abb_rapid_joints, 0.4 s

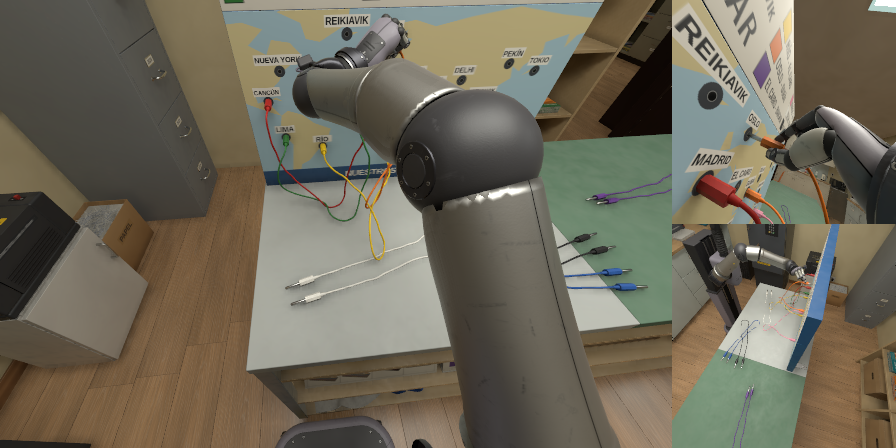R joints 138 -8 17 65 67 82 -49, 674 -173 342, 67 -65 -36, -1 -50 87, 4, tips 13 27 105, 13 50 106, 6 38 54, -8 36 48. Torso joints 669. Base. Head -6 49. Camera 129 -9 489, 66 -7 -75, -10 -99 0
MoveAbsJ [138.1,-7.8,17.2,65.4,66.7,81.8,-49.0], vmax, fine, tool0;
g_MoveTo 4.4;
Set_thumb [13.3,26.7,104.8];
Set_index [13.1,49.5,106.0];
Set_middle [5.8,37.9,53.5];
Set_ring [-8.2,35.6,47.9];
Set_torso [668.9];
Set_base [0.0,0.0,0.0];
Set_head [-5.7,48.7];

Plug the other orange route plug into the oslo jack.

MoveAbsJ [137.1,-8.0,17.2,63.4,66.7,81.5,-49.9], vmax, fine, tool0;
g_MoveTo 0.0;
Set_thumb [14.3,42.7,98.8];
Set_index [16.1,34.5,100.0];
Set_middle [5.8,37.9,53.6];
Set_ring [-8.3,35.5,48.0];
